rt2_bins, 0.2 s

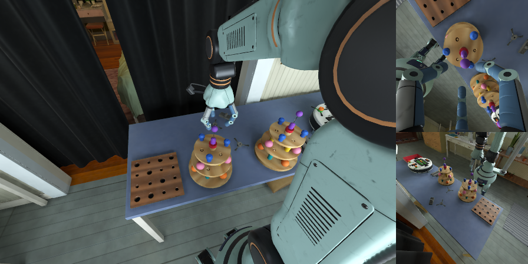R 362 -96 349, 0 -2 -100, 26 -97 2, 60, tips 0 -38 146, 32 19 147, -33 19 147. Base. Camera 41 170 745, 58 -34 -74, -51 -86 0

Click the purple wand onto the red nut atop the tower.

0 104 134 139 128 129 128 149 128 128 128 128 128 128 128 128 128 128 128 128
